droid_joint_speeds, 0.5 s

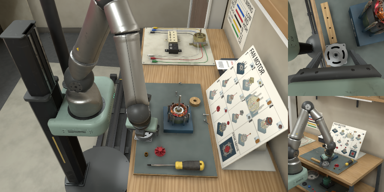R joints 0 22 -44 140 47 49 -163, 302 -124 32, 5 37 -93, 99 -16 0, 92. Torso joints 470. Base. Camera 342 -717 802, -5 72 -69, 100 5 -2

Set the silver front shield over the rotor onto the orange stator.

[-0.04, -0.02, -0.05, 0.00, -0.03, 0.02, 0.03, 0.39, 0.000, 0.000, 0.000, 0.000]
